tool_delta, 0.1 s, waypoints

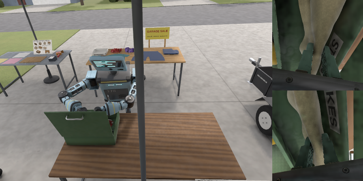R -549 1155 1044, -9 91 -40, -3 -40 -92, 18. L -430 1153 1041, -21 89 -39, -5 -41 -91, 18. Base. Camera 1265, -3 56 83, 100 5 0

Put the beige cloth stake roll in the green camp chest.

R501499501500500500496 L499499501501499499496 B500500500
